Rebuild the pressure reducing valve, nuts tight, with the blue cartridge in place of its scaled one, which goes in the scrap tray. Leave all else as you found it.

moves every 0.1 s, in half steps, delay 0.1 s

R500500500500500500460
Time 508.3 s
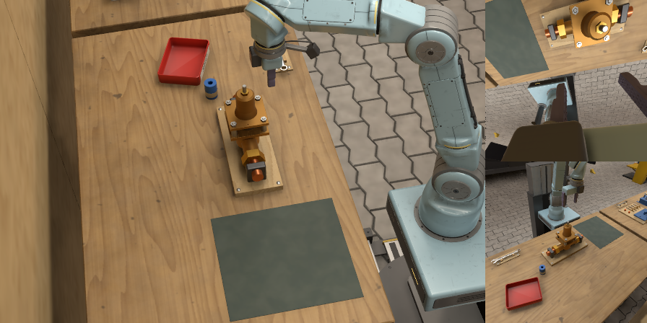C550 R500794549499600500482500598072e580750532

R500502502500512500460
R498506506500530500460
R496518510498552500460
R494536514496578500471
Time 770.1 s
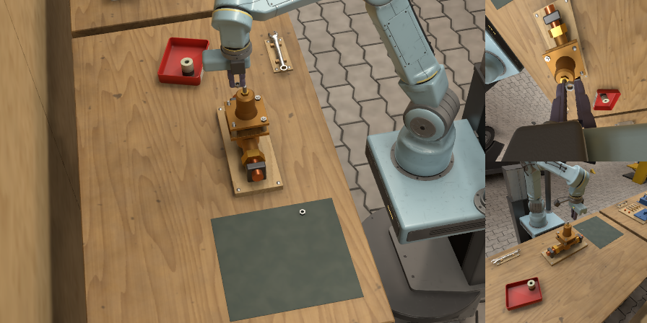C550 R481804562502600498400501494012e558756588

R474570548502494500500
R486594526500496500500
R498586508e486512526
R498568502e490510520
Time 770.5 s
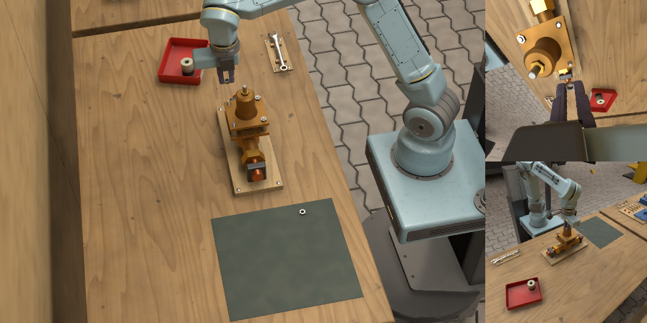C550 R476820573503600498401503489012e552761596

R500540500e494506508
R500520500e498504504
R500508500
R502506500
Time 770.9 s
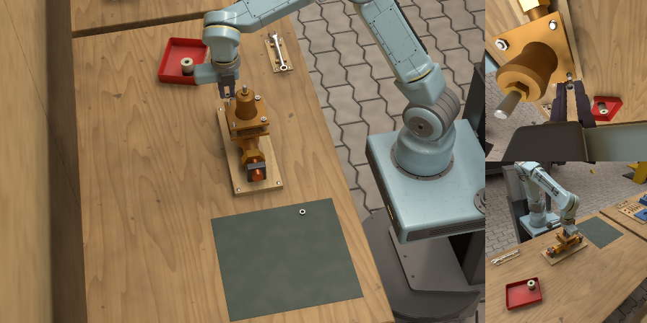C550 R475827573502600498401502489012e551762597

hold
hold
hold
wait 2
R498508500
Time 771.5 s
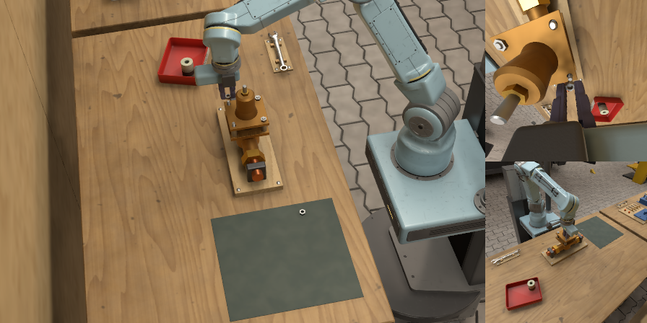C550 R476828573502600498401502489012e551762597

R498514500
R500514500
R500510500
R500510500
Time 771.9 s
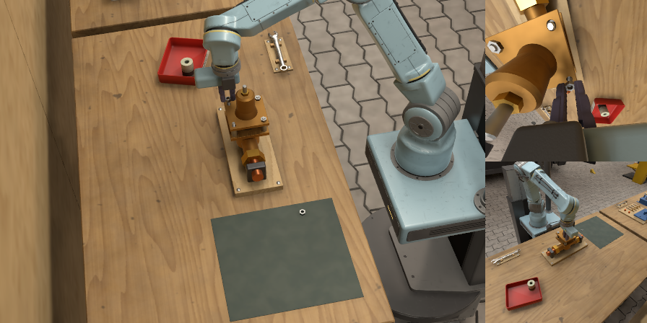C550 R475831573502600498401502489012e550762598

R500510500502506500500
R500504498502544500500
R500502496502584498500
R500502494504602498500
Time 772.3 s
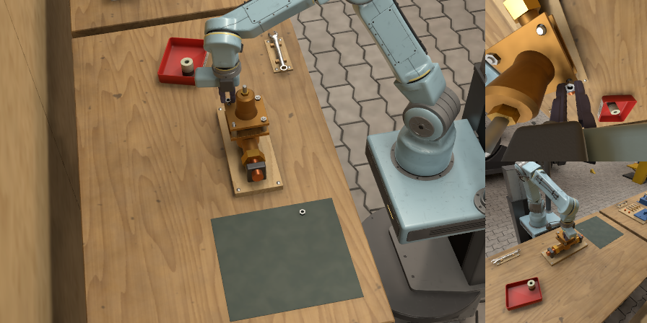C550 R476832573502600498402502522012e551761595

R498502494504604498500
R498502496504604498500e498496480
R496502496504604498500
R496502496504604498500
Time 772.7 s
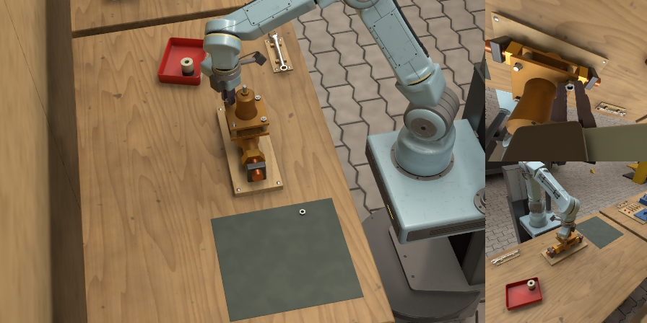C550 R475832572501600498439502579012e551760591

R496502498502596498500
R498498498502560498500
R498494500502520498500
R500494500
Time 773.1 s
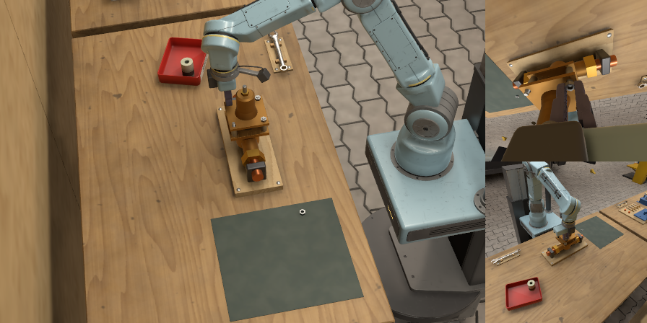C550 R474832572502600499491501600012e551759587

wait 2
R500496498500500502510
R500498496500492502506
R504500496498456500500
R506502500498416498500
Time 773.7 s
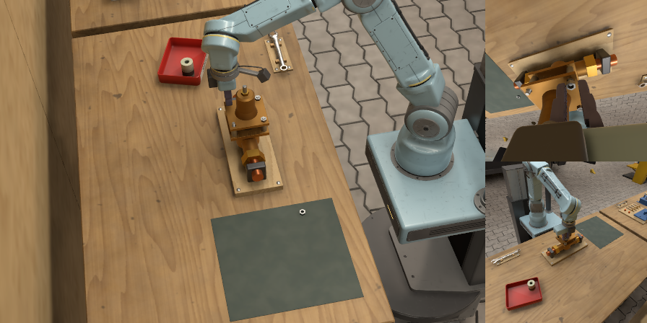C550 R474831571501600499484501599020e551759587

R506502506498400500500
R504502506496398502497e500506530
R500500508494424498500
R496498506492464492500
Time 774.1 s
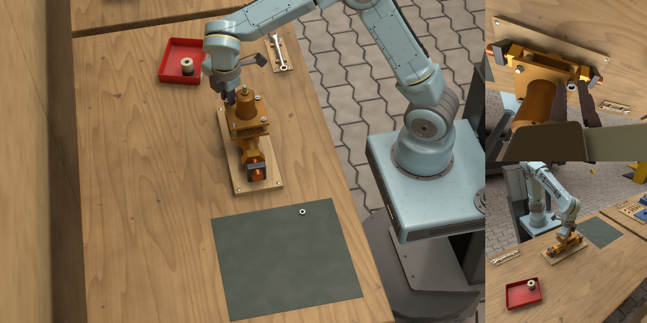C550 R476832572503600498423503564015e550761593

R488500496494492492500
R482500484
R484500480
R494502484
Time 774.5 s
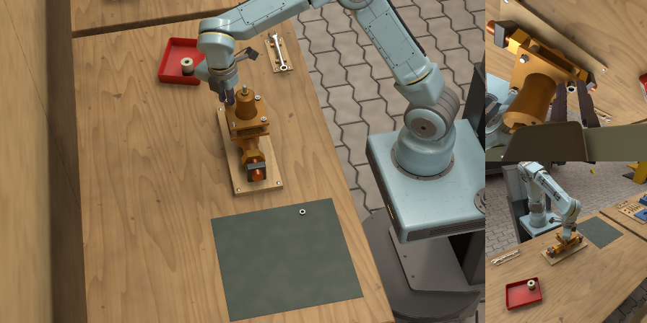C550 R475831571508600495418509557015e547763593

R512500500
R520498516
R522500526
R526500530
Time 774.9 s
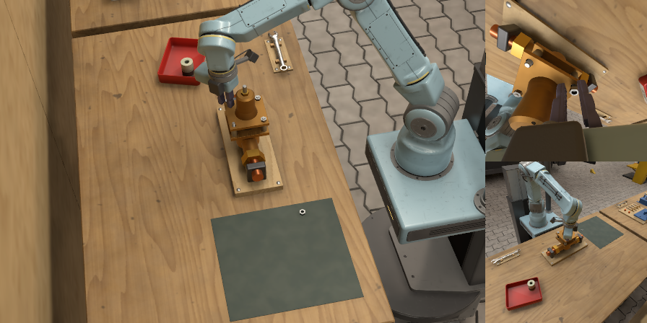C550 R476832571507600496418508557016e550761594

R516500522
R502500512
R488500500
R480500486
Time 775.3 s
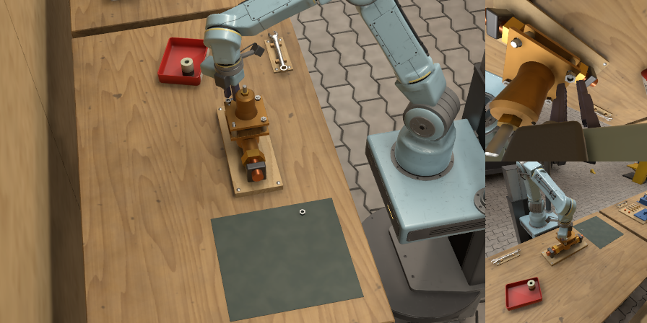C550 R477832575507600495418508557015e551761594

R478502476
R474502470
R480502478
R496502486
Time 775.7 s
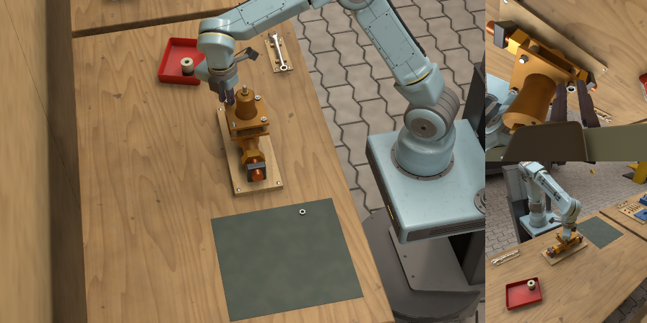C550 R474832570508600495418509557015e546763593

R512500498
R520498514
R522500528
R526500532
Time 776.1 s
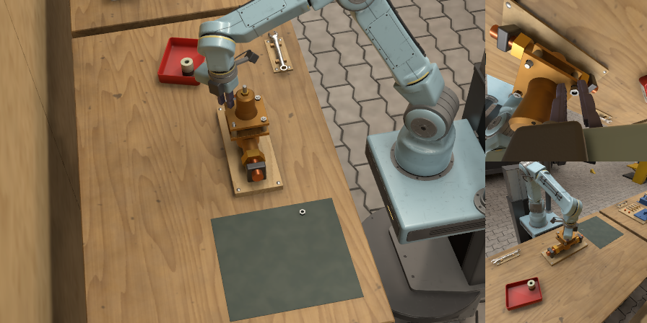C550 R475832571507600496418508557016e550761593

R518500522
R504500512
R488500500
R480500486
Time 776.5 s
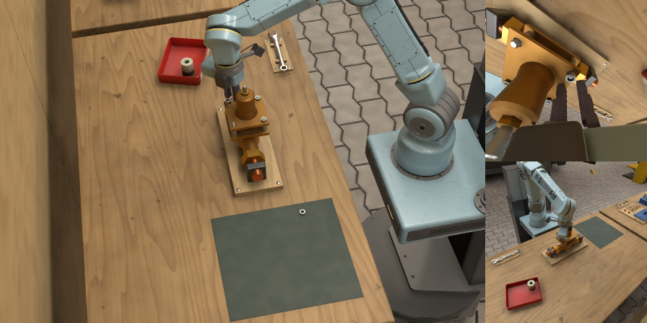C550 R478832575507600495418508557015e551761594

R478500476
R472500470
R480502478
R496502486
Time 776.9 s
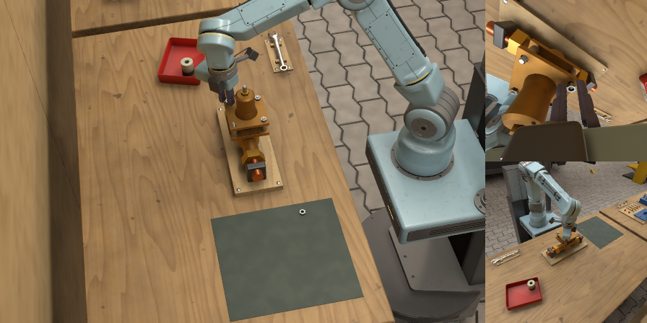C550 R474832570508600495418509557015e547763593

R514500498
R520498514e520492512
R522500526
R526500532
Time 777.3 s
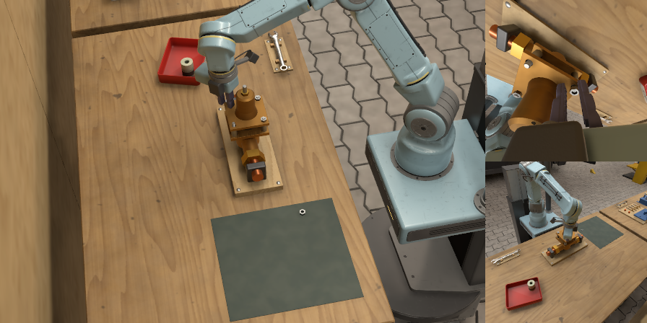C550 R475832570506600496418508557017e548762593

R516500522
R504500514
R488500500
R480500486
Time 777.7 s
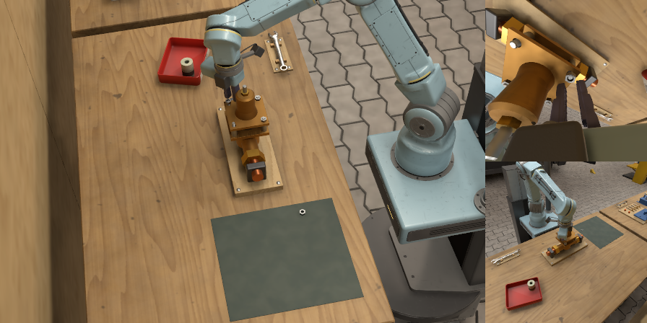C550 R478832575507600495418508557015e551761595

R478502474
R474502470
R480502478
R496500486
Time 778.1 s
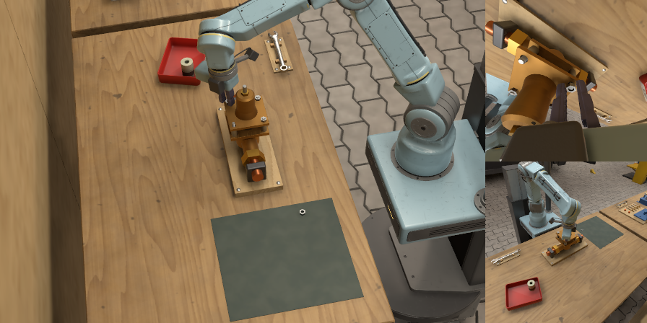C550 R474832570508600495418509557015e547763593

R512500500
R520500514
R522500526
R526500530
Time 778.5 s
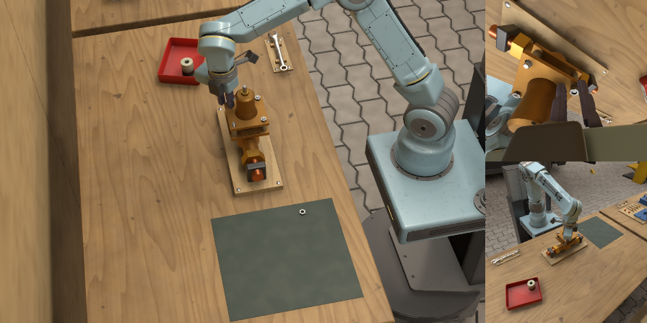C550 R475832571507600496418508557016e550762594

R518500522
R504500514
R488500502
R480500486
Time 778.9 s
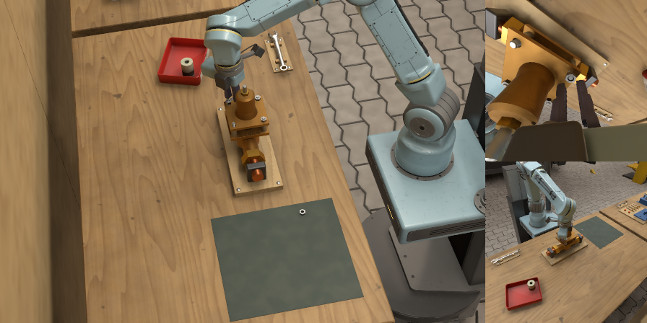C550 R478832575507600495418508557015e551761595

R478500474
R472500468
R480502480
R496502494
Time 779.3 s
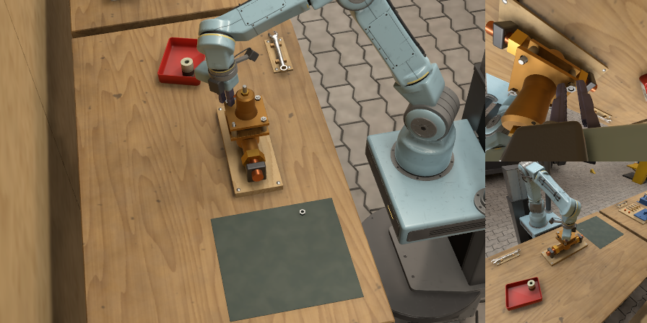C550 R473832570507600495418509557015e546763593

R506500500
hold
hold
hold
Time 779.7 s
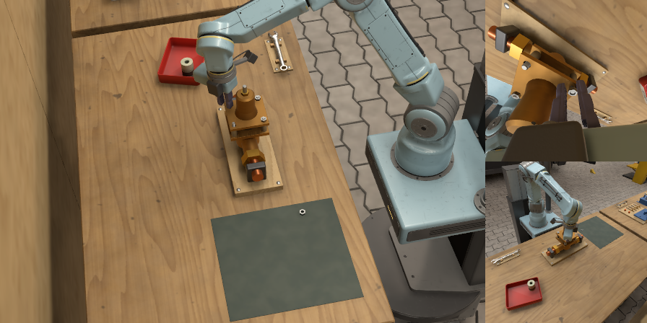C550 R474832570507600495418508557015e547763593

R504500500
R506500498
R512500506
R516500516
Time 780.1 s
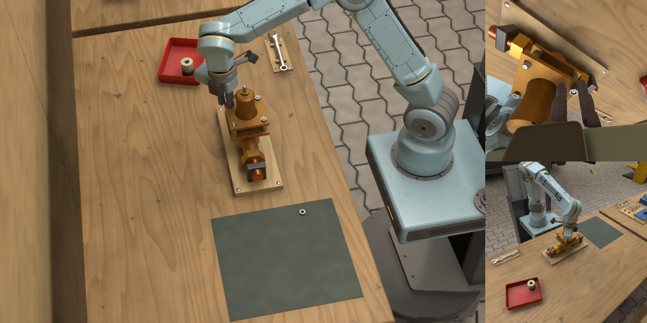C550 R475832570507600496418508557016e548762593

R522500524
R520500524
R512500518
R498500508
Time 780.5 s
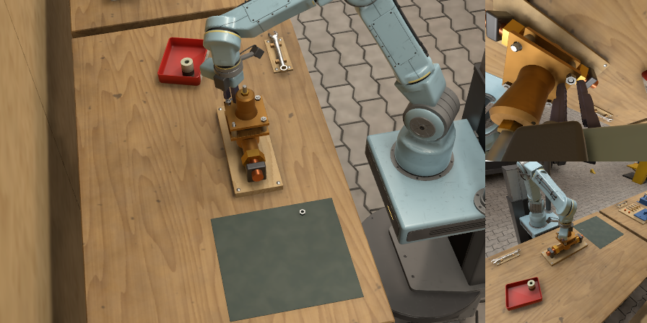C550 R478832575507600495418508557015e552761594

R484502494
R478500482
R476500472
R474502472
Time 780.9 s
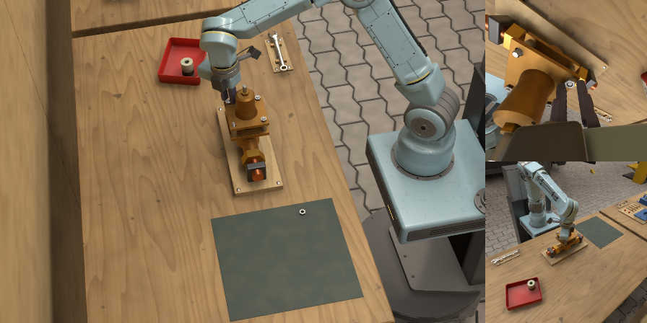C550 R475832571507600495418509557015e548763593

R488502480
R504500490
R518498504
R520500520
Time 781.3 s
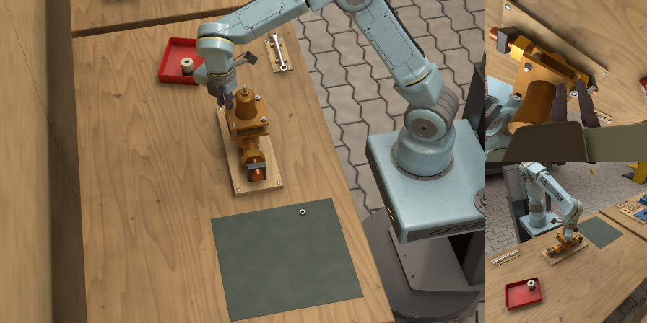C550 R475833569507600496418508557016e548762592

R524502530
R524500528e520492516
R512500520
R498500508
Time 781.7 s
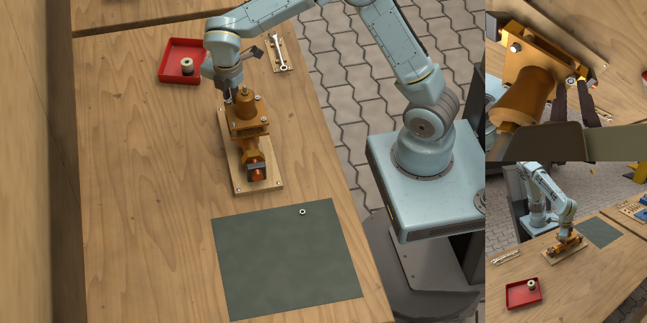C550 R478833575507600495418508557015e551761594

R484502492
R478500480
R476500472
R474500472
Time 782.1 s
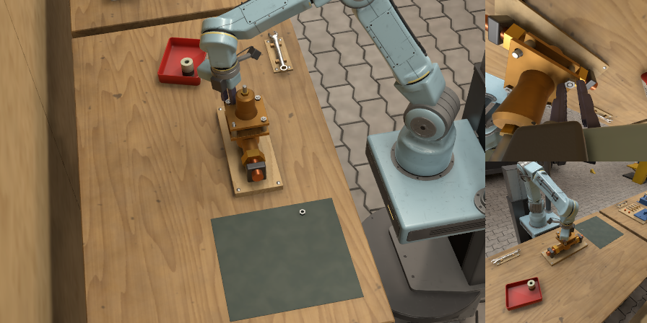C550 R475833571507600495418509557015e548763594

R488502482
R504500490
R518498506
R520500522
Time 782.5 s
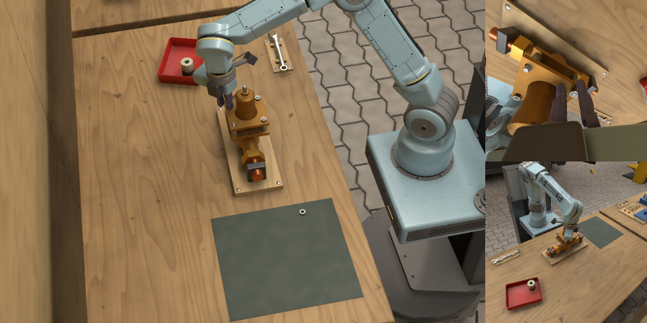C550 R474833569507600495418508557015e547763593

R524502530
R522500526
R512500518
R498500510
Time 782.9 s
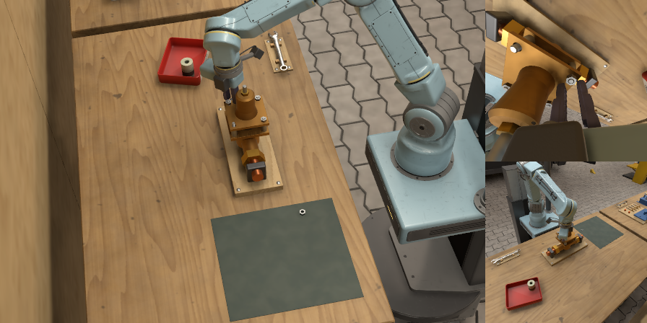C550 R478833575507600495418508557015e551761594

R484500494
R478500480
R476500472
R474502472
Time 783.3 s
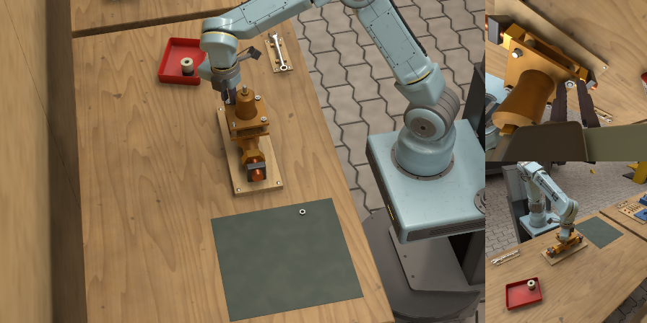C550 R476833572508600495418509557015e549762594

R488502480
R504502490
R518500506
R520500522
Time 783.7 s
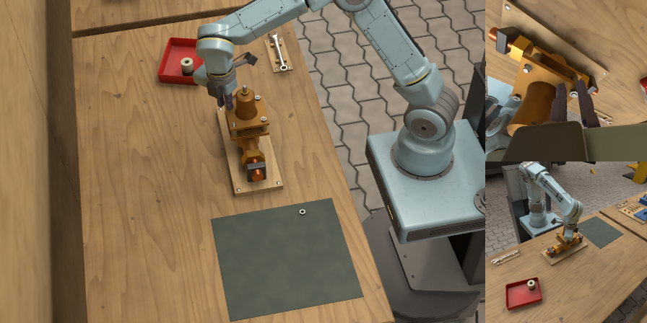C550 R475833569507600495418508557016e548763593

R524500530
R524498528
R512498518
R498500508
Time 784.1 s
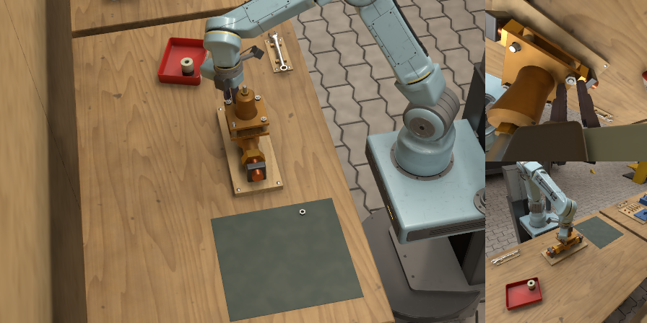C550 R478833575507600495418508557015e552761594

R484502494
R478500482
R474500472
R474500472
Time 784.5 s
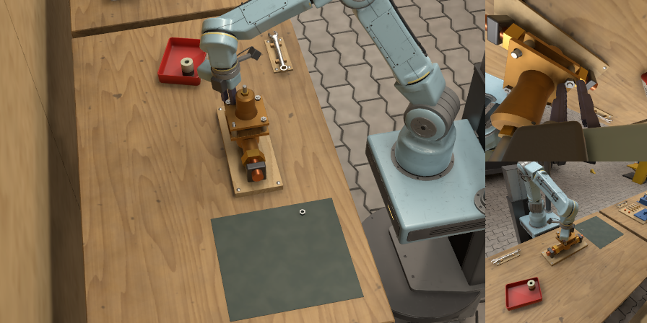C550 R475833571508600495418509557015e548763593

R486500486
R502500498
hold
R502500500
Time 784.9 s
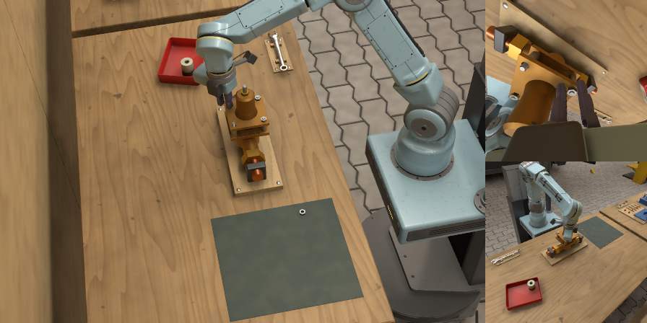C550 R474833570507600495418508557015e547763593

hold
hold
R502500498
R506500498
R512500506
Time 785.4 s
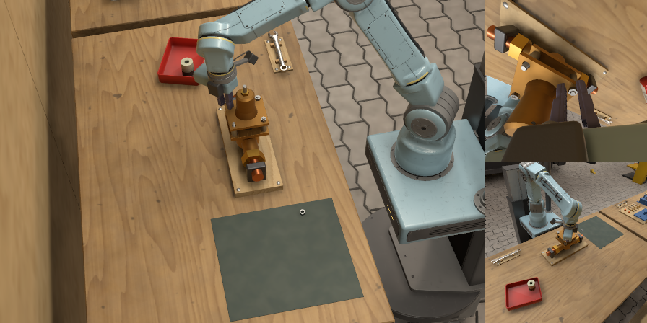C550 R474833570507600495418508557015e547763593

R516500516
R522500524
R522500524e518492516
R512500520
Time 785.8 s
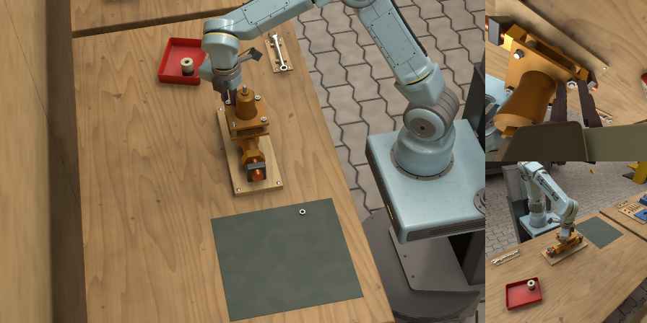C550 R478833574506600495418508557016e551761595

R498500510
R484502492
R478500480
R476500472
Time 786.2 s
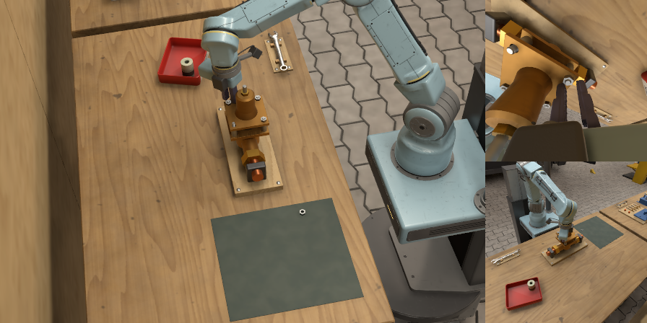C550 R477833574507600495418509557015e550762595

R476500474
R488500486
R502500498
hold
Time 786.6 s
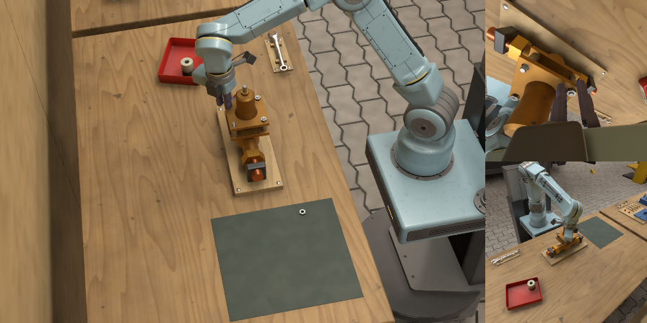C550 R474833570507600495418509557015e547763593

hold
hold
hold
R502500498500500500503
R504500500500496500500
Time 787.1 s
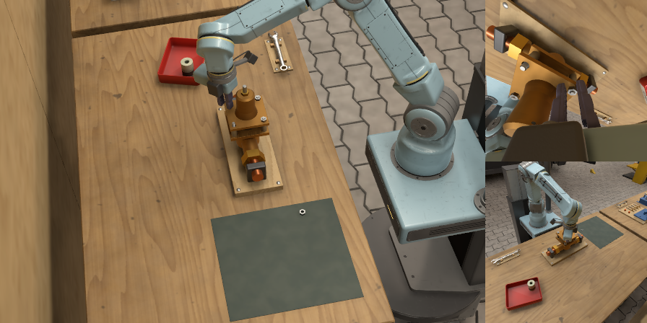C550 R474833570507600495418508557017e547763593

R508500510502478506500
R512502520504454512500
R510500518502430510500
R502500510498418504490
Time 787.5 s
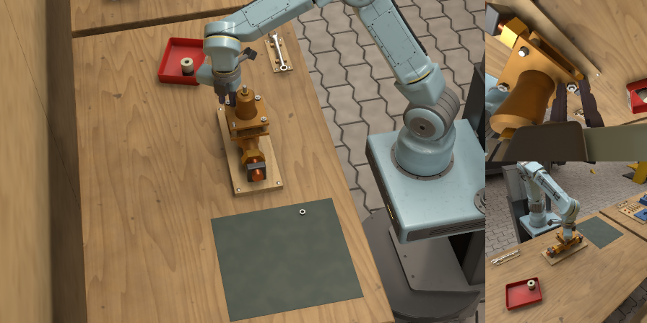C550 R476833573502600499404502528018e551761595

R498502504498444500500
R496500502500488500500
R498500498502542500500
R498500496502586498500
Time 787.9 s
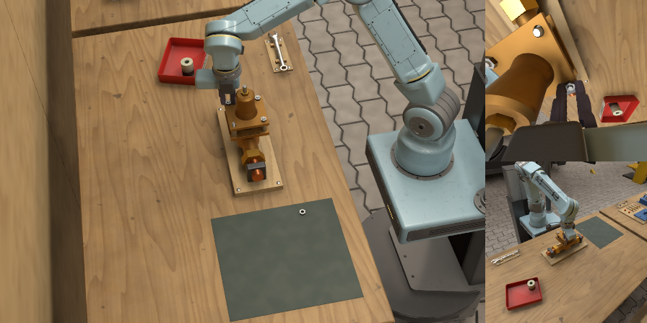C550 R476833573502600499402502517012e550762596

R498500494502604498500e500496478
R496500494504608498500
R496500496504608498500
R494500496504608498500
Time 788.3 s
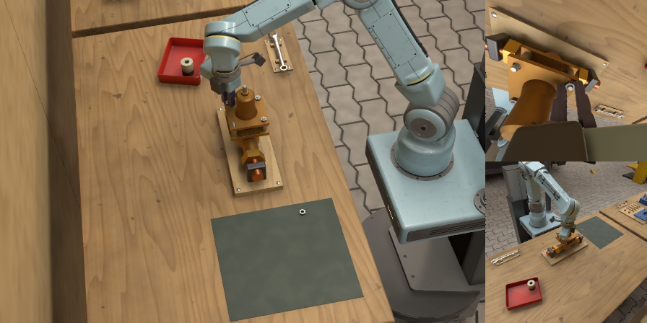C550 R475833572502600499445502583012e551760590

R496500498502586498500
R498500500502546500500
hold
hold
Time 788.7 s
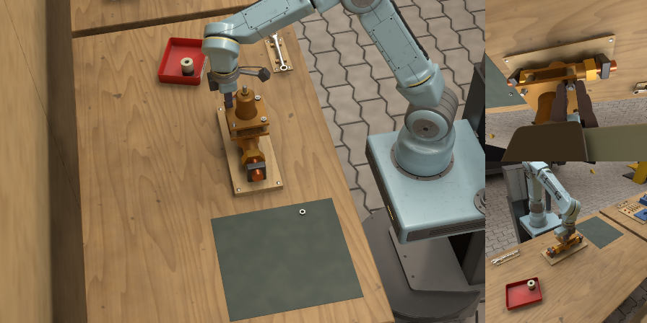C550 R475833571502600499481501598013e551760587

hold
hold
R500500502500500500510
R500500502500500500507
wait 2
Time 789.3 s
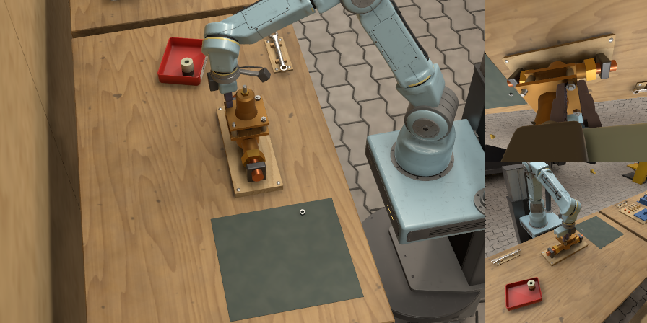C550 R475833571502600499481501598020e551760587

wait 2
R500500500
R500494498
R500476498
R500452498
R502422496500496500500
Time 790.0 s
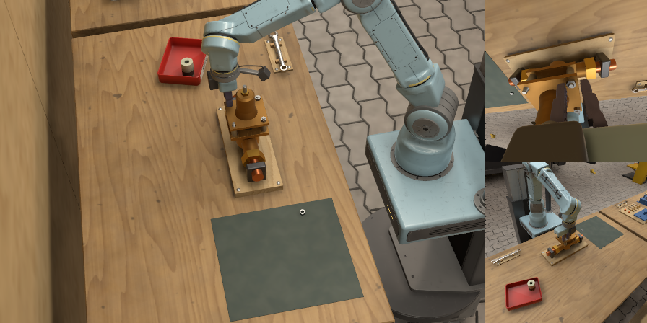C550 R475830571502600499481501598020e552759587

R506400492500488500500e518488494
R516402476500462500500
R526416462500434500500
R536450448500414500500
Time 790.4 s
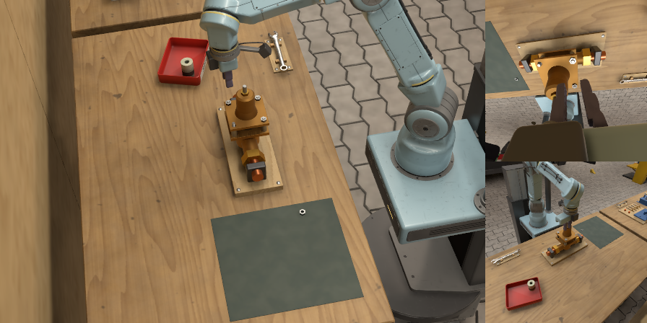C550 R477810568502600500461501592020e557756584

R542480442498402500500
R542504440498398500500
R542518440500396500500
R542526440500396500500e520492498
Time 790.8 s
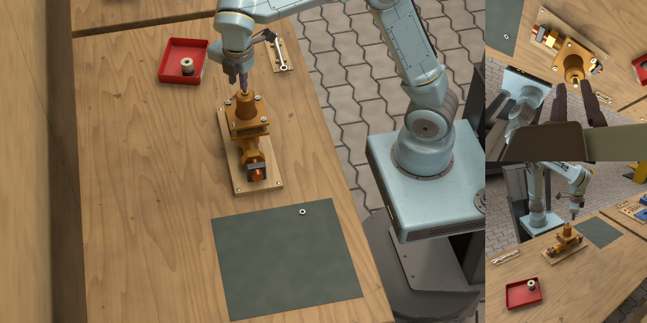C550 R486806555501600501409501541020e563753581

R542530440498396500500
R542530440498398500500
R542530438498398500500
R542530440498396500500
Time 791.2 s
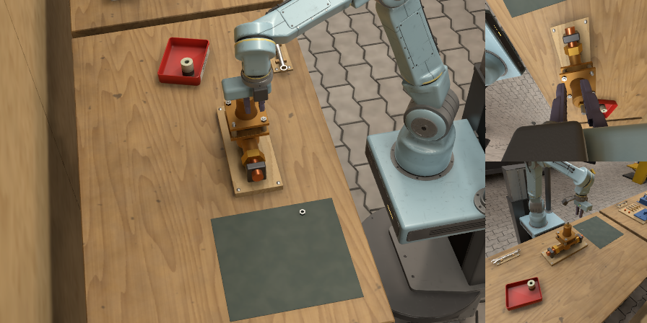C550 R496813542501600501406501465020e566752581

R542532440498396500500e498500504
R542534440498398500500e488504508
R542542442498398498500
R542556440498398498500
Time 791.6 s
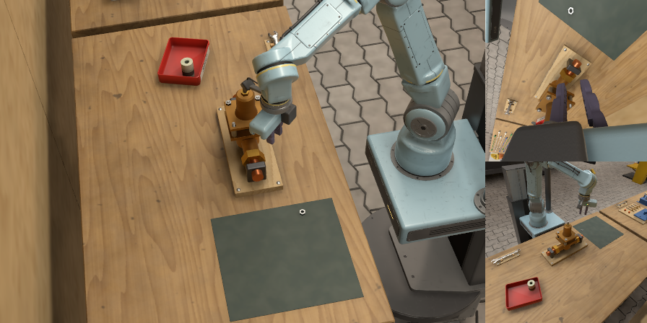C550 R505820528500600501461501408020e564752582

R540572442498402500500
R534590450498414500500
R528602462500434498500
R516612476500460498500
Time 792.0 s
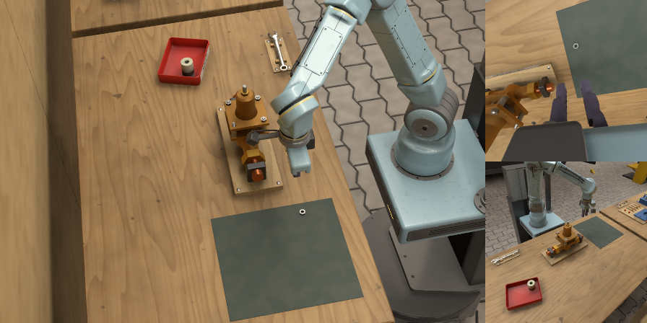C550 R514838517500600501528501404020e551759582

R508610488498482500500
R502592496498492500500
R500568500e458530494
R500540500
